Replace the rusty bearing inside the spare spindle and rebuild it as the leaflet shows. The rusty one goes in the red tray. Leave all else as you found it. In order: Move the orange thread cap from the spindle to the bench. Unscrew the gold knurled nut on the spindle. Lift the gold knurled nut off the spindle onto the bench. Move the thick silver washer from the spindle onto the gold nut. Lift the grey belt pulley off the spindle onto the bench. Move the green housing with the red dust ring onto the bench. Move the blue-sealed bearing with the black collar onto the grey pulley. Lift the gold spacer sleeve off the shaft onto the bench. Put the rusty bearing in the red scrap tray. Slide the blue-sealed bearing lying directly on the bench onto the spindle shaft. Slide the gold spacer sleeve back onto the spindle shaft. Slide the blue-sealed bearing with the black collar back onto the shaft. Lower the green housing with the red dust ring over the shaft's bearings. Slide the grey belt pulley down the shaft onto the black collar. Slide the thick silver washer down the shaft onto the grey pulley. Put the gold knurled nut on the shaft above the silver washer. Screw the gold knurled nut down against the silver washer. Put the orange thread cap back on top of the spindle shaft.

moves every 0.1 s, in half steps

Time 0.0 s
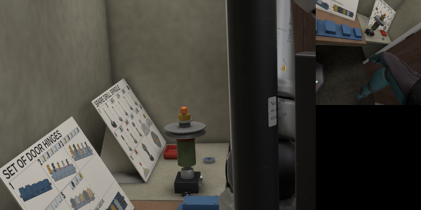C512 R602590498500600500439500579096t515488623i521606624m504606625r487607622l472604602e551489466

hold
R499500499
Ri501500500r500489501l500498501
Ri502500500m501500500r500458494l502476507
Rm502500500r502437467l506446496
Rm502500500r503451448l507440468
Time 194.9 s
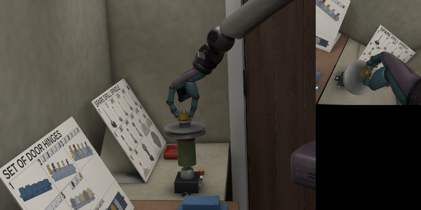C512 R513582595500600499410500544025t515527624i524567625m506567625r490542556l478542551e602482546

R501500499501568501500
R501500499501568499500t503519494r500501500e467506438
R503502500501576499500
R503500500501586499500
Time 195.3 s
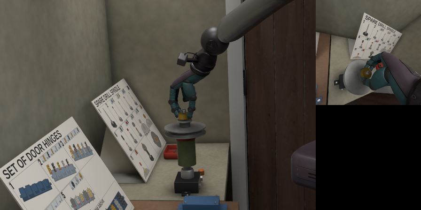C512 R513582595500600499434501576025t515527624i524567625m506567625r490543556l478542551e598482537

R503500500503594500500
R503500500503610500500
R504500501504626498500
R504498501503638497500
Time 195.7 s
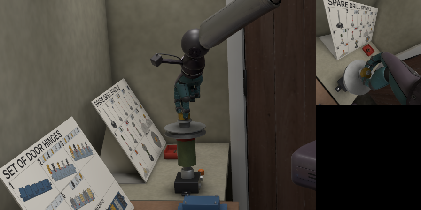C512 R513582594499600499492501600025t516527624i524567625m506567624r490543556l478542551e586487525

R504498501501644499500
R503500500501644499500t501520494
R503500500501644499500
R503500500500644497500
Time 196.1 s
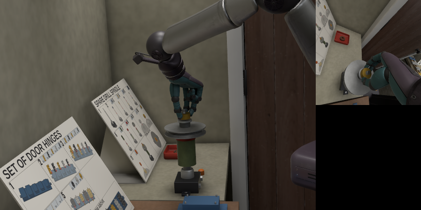C512 R513582594499600501567500574025t516526624i524566625m506566624r490543556l478542551e565500518

R503498500499640499500m500493497
R503498500499604499500
R506498500499560499500
R506498500
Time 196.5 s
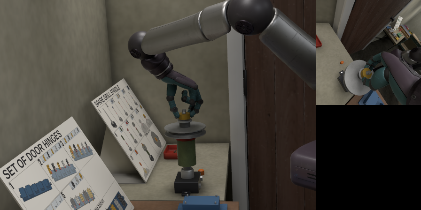C512 R513582595500600500596500528025t515526624i524566625m506567624r490543556l478542551e552511525

hold
hold
hold
R506498500500490500500t501511498i499495499m500495499
R506498500500474500500t500501500i500499500m500499500
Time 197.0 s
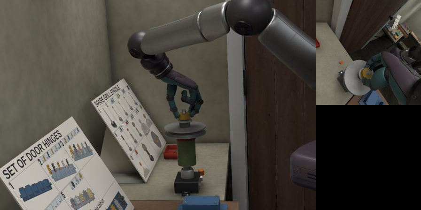C512 R513582595500600500596500528025t515526624i524566625m506567624r490543556l478542551e551512526

R506498500500436500500t500498500i500502500m500502500
R503500500500398500500t500497500i500504500m500505500
R504500498500370500500t499497499i500505500m500505500
R503498497500358500500m500502500
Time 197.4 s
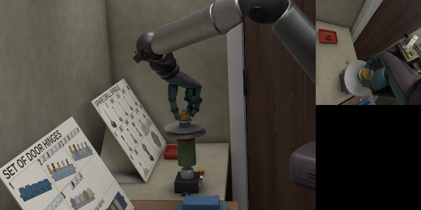C512 R513582595500600500573500568034t515522624i524570625m506571625r490543556l478542551e560504520

R503498497500356500500i500502500m500501500r500499501l500499501
R501498499501354499500i500501500r500500503l500500503
R500500497501354501500i500501500m500501500r500499504l500499504
R501500496501358501500r500499503
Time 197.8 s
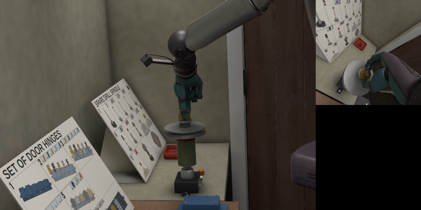C512 R513582595501600499500501600036t515521624i524572625m506572625r490542559l478542554e580490522

R501500496500374503500t500500501r500497504l501497504
R503498497501394501500m500501501r500498504l501498503
R501496499500410503500l500500502
R501496499500418503500r500500502l500500502
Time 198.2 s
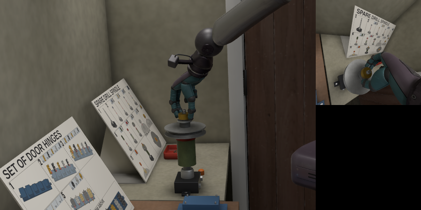C512 R513583594501600499439502579037t515521625i524573625m506573625r490540564l478539558e595483534

R501494501502424504500r500500502
R503494503502428504500
R503494503500430503500
R504496501500430503500
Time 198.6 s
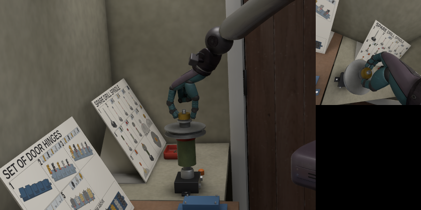C512 R514583594501600500412501548037t515521625i524573625m506573626r490540565l478539559e601482544

R503496500499424501500
R500496500500416503500
R500496500500408503500
R500496500499392504500
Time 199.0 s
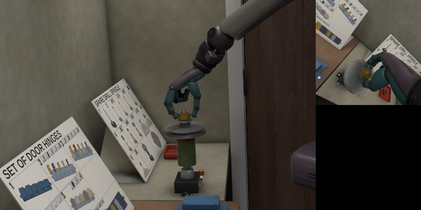C512 R514583594501600501400501504037t515521625i524573625m506573626r490540565l478539559e601483554

R500496500497376503500e458530587
R501498501499362501500
R501498501497358500500
R504500501497356500500
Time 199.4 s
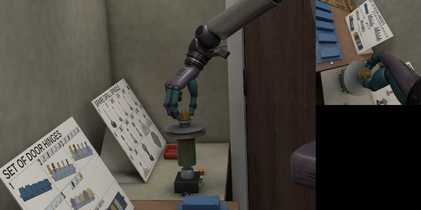C512 R513582594500600501423500436037t515521625i524573625m506573626r490540565l478539559e594488568

R507500501499356499500
R507500501499356499500
R504500501500356497500e413572550
R504500501500356497500
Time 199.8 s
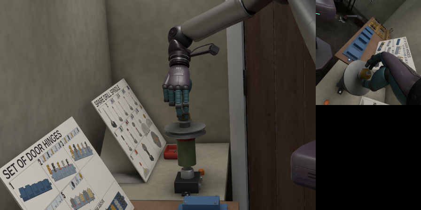C512 R513582594499600500494500400037t515521625i524573625m506573626r490540565l478539559e583499581

R503500500500362497500
R503500500500400497500
hold
hold
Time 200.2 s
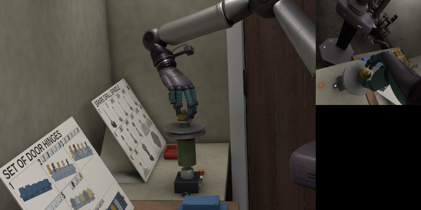C512 R513582594499600499553500416037t515521625i524573625m506573626r490540565l478539559e573506582

R504498501
hold
hold
Rt500506500i500496500m500494500
hold
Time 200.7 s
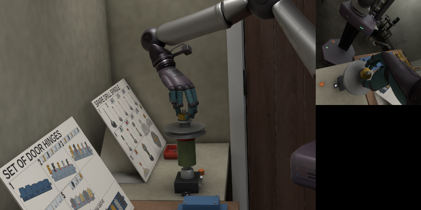C512 R513582595500600500555500417035t515522625i524572625m506572626r490540565l478539559e572507582

R503500500500502500500t500505500i500496500m500494500
R504500498500506500500t501503499i499500500m500499499
R504498498500512500500t501509497i499498499m500497498r500501499l501500499
R504498498500524500500t501513497i499496499m500496498r500500497l501501497
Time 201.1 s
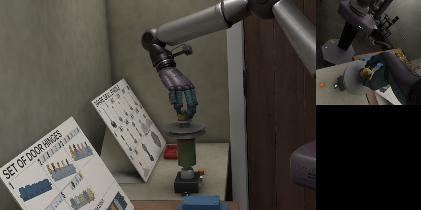C512 R513582595500600500553500415028t515525624i523568625m506567625r490540565l479539559e573506582

R504498498500560500500t502513497
R504498498501598501500t502515496i500496499m500495498r500500497l501500497
R504498498501628501500t503517496i500495499m500494498r500500497l500500498e566446480
R504498498500640500500t503519495i499494499m500493498l500500498
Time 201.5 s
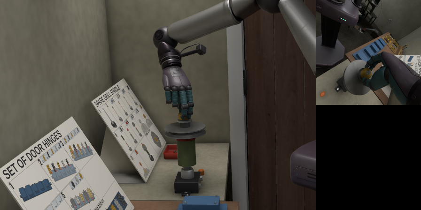C512 R513583595500600501511501401026t514526624i523567625m506567624r490540561l479540555e579502582

R504498498499644501500t503520494i499493498m499492497r500500497l500500498
R504498498499646501500l500501498
R504498498499646501500r500501498l500501498
R503498497500646500500m500493498r500501498l500501498
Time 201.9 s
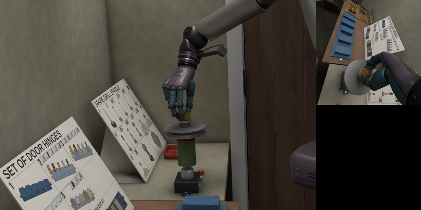C512 R513583595500600500435500424025t514526624i523567624m506566624r490540558l479541553e592491572

R503498497501646501500
R503498497501644501500
R503498497501624501500t504520494r499501499l500501499
R504498498501604501500
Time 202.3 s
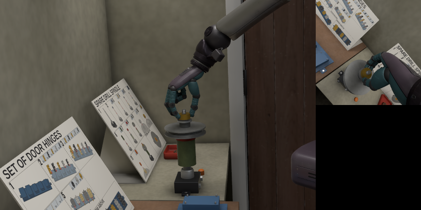C512 R513583595501600500400501493025t514527624i523567624m506567625r490541557l478541551e600483556

R504500498501586501500
R503500497501580501500i499492498m500492497r500502499
R503500497501574501500
R501498499501570501500
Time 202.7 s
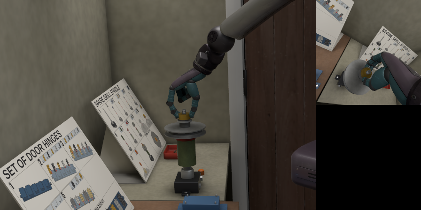C512 R514583595501600500408501539025t515527624i523568625m506567625r490543556l478542551e602482547

R501498499501568501500
R501498499501568501500
R501500499500576500500e457510432
R501500499501586499500
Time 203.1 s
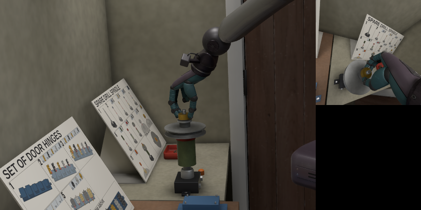C512 R514583594500600499430501571025t515527624i523568625m506567624r490543555l478542551e598482538

R501498501503594500500
R501498501504610498500
R501498501503626500500
R501498501503638500500
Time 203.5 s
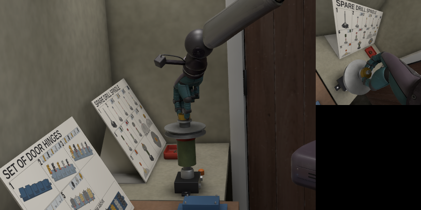C512 R513583594500600499482501598025t515527624i523568625m506567624r490543555l478542551e585487525

R501498501503644500500
R503498503501646499500
R503498503501646499500
R503498503500646500500
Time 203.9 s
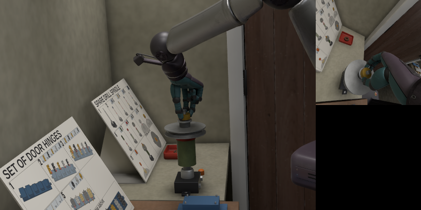C512 R513583594499600500559500581025t515527624i523567625m506566624r490543555l478542551e565500519

R504498501499640499500
R504498501499604499500
hold
hold
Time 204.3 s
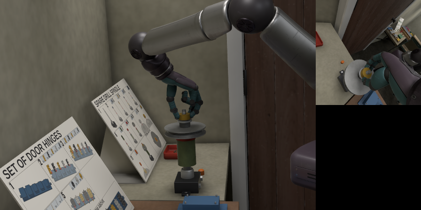C512 R513583594500600500595500530025t515527624i523567625m506566624r490543555l478542551e552511526

hold
Rt502519495i499491498m500493498
R504496501500502500500
hold
hold
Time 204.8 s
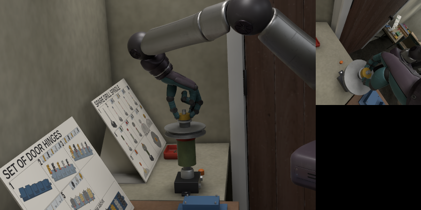C512 R513583594500600500596500527025t515526624i523567625m506566625r490543555l478542551e551511526

R504498501500490500500t501511498i499495499m500496499
R504498501500474500500t500501500i500499500m500499500
R504498501500436500500t500498500i500502500m500502500
R504498501500400500500t500497500i500504500m500504500
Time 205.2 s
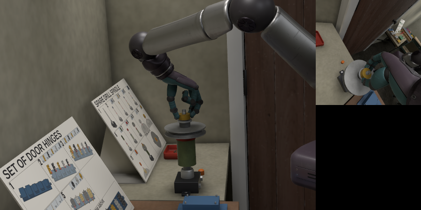C512 R513583595500600500592500540028t515524625i523568625m506567625r490543555l478542551e553509524

R506498500500372500500t500497500i500504500m500504500
R504498498501360501500i500501500
R503500497501356501500
R503500497501354501500t500500499
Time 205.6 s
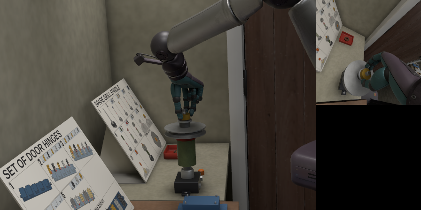C512 R513583595500600500540500592035t515521625i523571625m506571625r490543555l478542551e570496519

R501500496500354500500m500501500r500499501l500500501
R501500496500358500500i500501500r500498504l500498504
R501498496501376501500t500499500i500502500m500502500r500497505l500499503
R503498497500396503500r500499506l500499504
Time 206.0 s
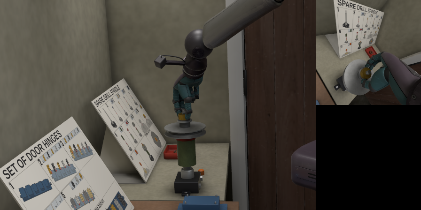C512 R514583595501600499463501593036t516521624i523571625m506572625r490541559l478541554e589485529

R501498499500410503500l500500503
R503496500500418503500r500500502l500500503
R501496501500424503500r500500502
R503494503500430503500r500500502l501500501
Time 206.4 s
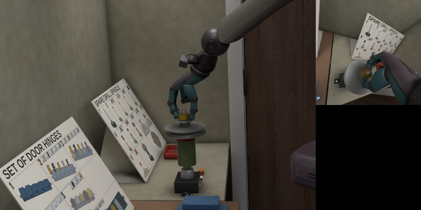C512 R513583594501600499423501564037t515520624i523572625m506573625r490540563l478541557e598482540

R501494501500432503500r500500502l501500501
R501494501500432503500r500500502
R503496500500426503500l500499501
R501496501500418503500
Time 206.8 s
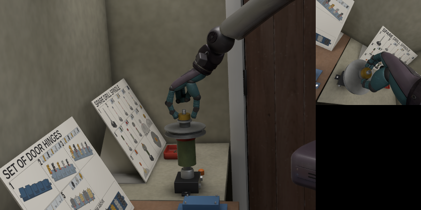C512 R514583595501600500405501530037t515520624i523572625m506573625r490540566l478540558e602482549

R500496500499410504500
R500496500497394503500l501499501
R501498499499376501500
R503498500499364501500
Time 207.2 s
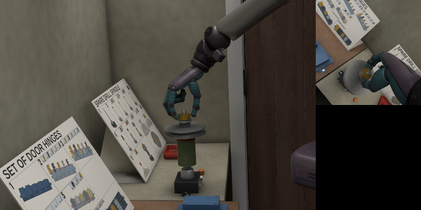C512 R513583594501600501404501473037t515520624i523572625m506573625r490540566l479539559e600485561

R503498500499358501500e440552600
R504498501497356500500
R504500501499356499500
R504500501499356499500
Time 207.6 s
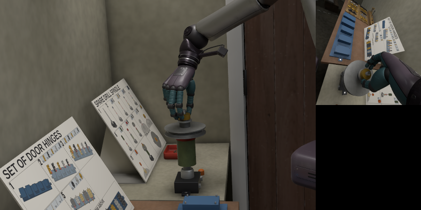C512 R513582594499600501453500412037t515520624i523572625m506573625r490540566l479539560e590493576

R506500503500356497500
R504500501500354497500e412570535
R504500501500360497500
R503500500500396497500
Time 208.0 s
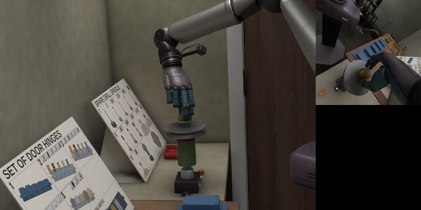C512 R513583594498600500533500405037t515520624i523572625m506573625r490540566l479539560e577504584

R503500500501442496500
hold
hold
hold
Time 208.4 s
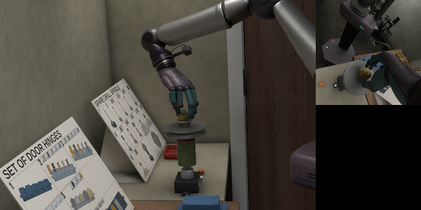C512 R513583594500600500555500417037t515520624i523572625m506573625r490540566l479539560e573507583

hold
Rt500504500i500497500m500495500
hold
R503498500500504500500i500497500m500495500
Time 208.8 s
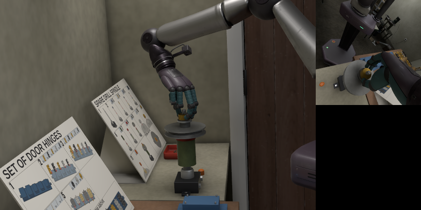C512 R513583595500600500555500417031t516524624i523570625m506569625r490540566l479539560e573507583

R503498500500506500500t499503500i500497500m500497500
R503498500500512500500i500497500
R503498500500524500500t500501500i500501500
R503500500500560500500t501507499i500498500m500496499r500500498l500500498
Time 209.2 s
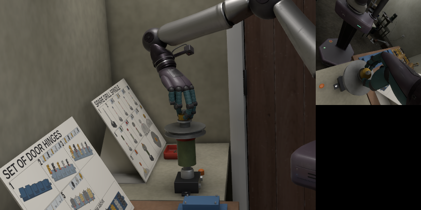C512 R513583594500600500547500412029t515524624i523569625m506568625r490540566l479539559e573507584

R504500498500598500500t502513497i499495499m500493498r500500497l500500497
R506498500501626501500t502515496i499494498m500493497r500500497l501500497
R506498500499640501500t503516496i499494498m500493497r500500497l501501497e577434463
R506498500499644501500t504518495i499493498m500493497r500500497
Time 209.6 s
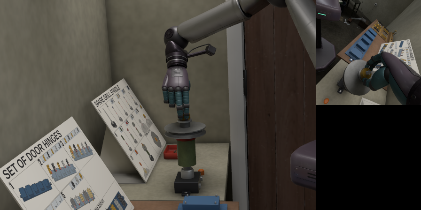C512 R513583595500600500481500402025t513526624i523567624m506566625r490540562l479540555e583499582

R504498498499646501500r500500497l500500498
R506498497500646500500t505520494i499491498m499490497r500500497l500500498
R506498497501646501500l500500498
R506498497501644501500r500501497l500501498
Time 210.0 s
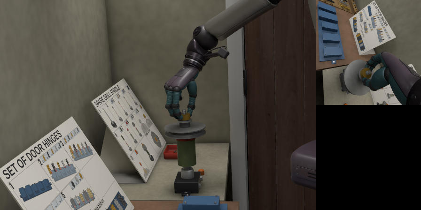C512 R513583595501600500415501448024t514526624i523567625m506565625r490540559l479540553e595488569

R506498497501642501500
R506498497500624503500
R506498497500602503500r499501499l500501499
R504500496501586501500
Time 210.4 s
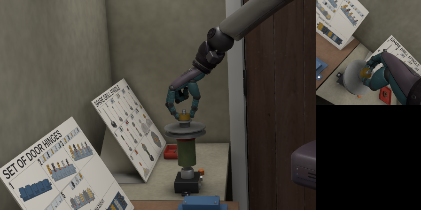C512 R513583595500600500401500513024t514527624i523567625m505565625r490541557l478541551e602483554

R504500496500578500500
R503500497500572500500t504519495r500501499
R503498497500570500500
R501500496503568500500
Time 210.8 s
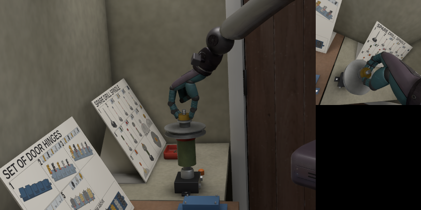C512 R514583595500600499415501553024t515527624i523567625m506565625r490542556l478541551e601482545

R501500496503568500500t504517496m500491497r500501499
R501500496503574500500t503516496i499491498m500492497
R503500497501582499500t503514496i499492498m500493497
R501498499503590500500t503512497i500493499m500494498e440522426
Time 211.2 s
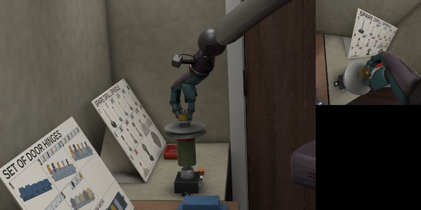C512 R514583595500600499444501583024t515527624i523568625m506566625r490543556l478541551e596483536

R501498499503606500500
R501498499503622500500t503513496i499493498
R500498500501636499500t503513497
R500498500501642499500t503512497i499494498
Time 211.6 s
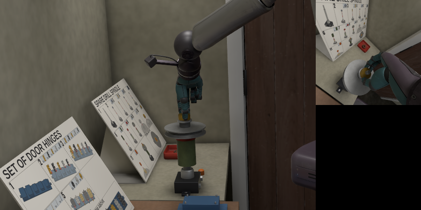C512 R514583595500600499510501600025t515526624i523567625m506565625r490543556l478541551e582489524

R500498500501644499500t503515496i499493498
R500498500501646499500t503517495m500494497
R500498500501646499500
R500498500500642497500i499493498m500493497
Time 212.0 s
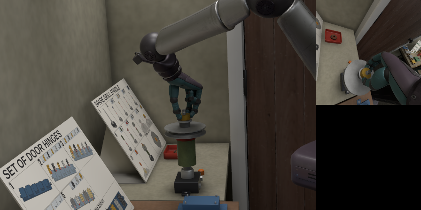C512 R513583594499600500580500560024t514526624i523567625m506565625r490543556l478541551e561502521

R501498501500606497500t504519495i499492498m500492497
R501498501499562499500t505520494i499491498
hold
hold
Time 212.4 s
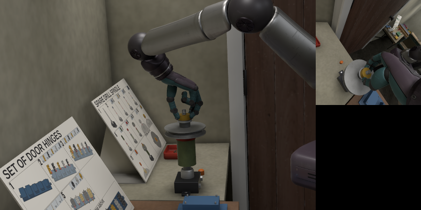C512 R513583594500600500596500528024t515527624i523567625m506565625r490543556l478541551e552510527

Rt505518495
hold
R504498501500496500500t503511498i499495499m500495499
R504498501500486500500t500502500i500499500m500499500
R504498501500466500500t500499500i500502500m500502500
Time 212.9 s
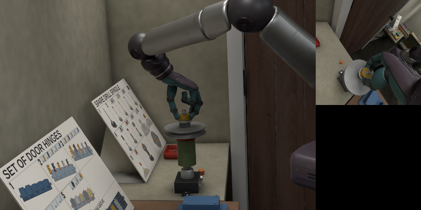C512 R513583594500600500596500529026t515526624i523567625m505565625r490543556l478541551e552510527

R503498503500428500500t500497500i500504500m500504500
R503498503500394500500t500496500i500505500m500505500
R504498498500372500500i500503500
R504498496500364500500
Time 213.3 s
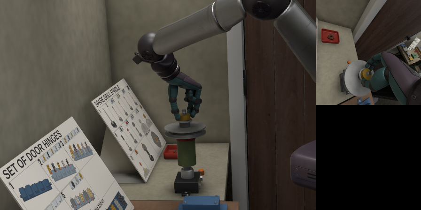C512 R513583595500600499570500571035t515521624i523572625m505570625r490543556l478541551e562502522

R503498497501362501500
R503500497501362501500m500501500r500500501
R501500496501362501500m500502500r500499502l501498503
R501500496501378501500m501502500r500498506l500498505
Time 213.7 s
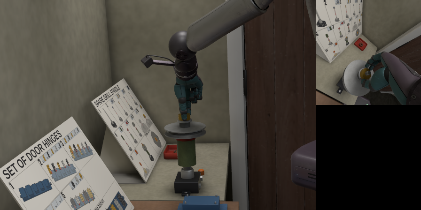C512 R513583595500600499500501600036t515521624i523572625m505572625r490542557l479541552e581489524

R501498496501418501500i500501500r500499504
Rr500497504
R501496499501486501500r500498503l501500502
Rr500499503
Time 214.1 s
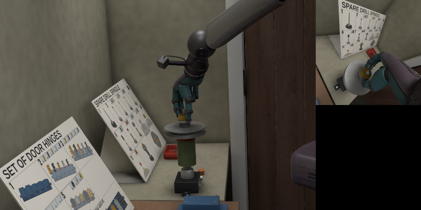C512 R513583594500600500465500594037t515521624i523573625m506573625r490539563l478539556e590485529

Rl500500502
Rr500500502l500500502
Rr500500502
Rt500505500i500495500m500495500r500501502l501500501
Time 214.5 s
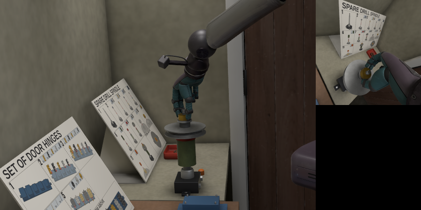C512 R513583595500600500465500594037t515521624i523573625m506573625r490539566l478539559e590485529

R503500500r500501501
R503500500500502500500t500505500i500495500m500495500
R503500500500504500500t500504500i500495500m500496500
R503498500500508500500t500503499i500498499m500498499
